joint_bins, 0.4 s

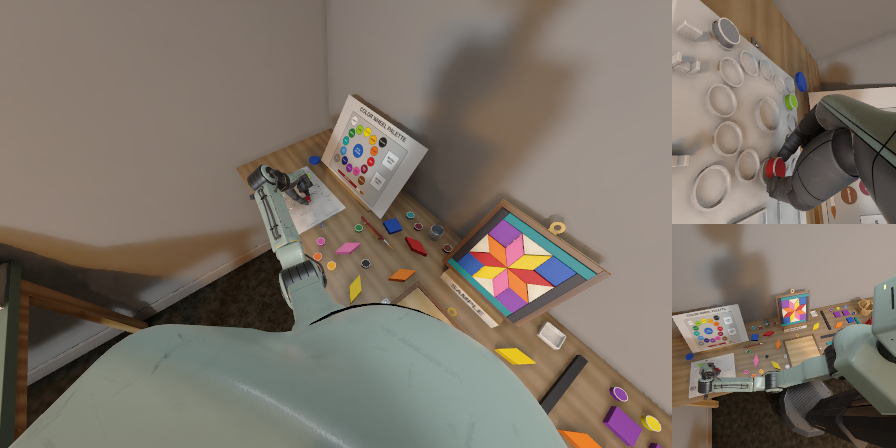R joints -55 35 70 -39 -81 17, 579 461 36, 20 -43 -88, 90 43 0, 12, tips 20 34 149, 21 77 151, 8 54 76, -13 51 68. Torso joints 576. Base. Camera 92 37 765, 49 29 -82, 51 -86 0

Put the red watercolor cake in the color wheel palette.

128 128 127 128 129 128 0 128 122 130 126 134 130 128 128 128 128 128 128 128 128 128 128
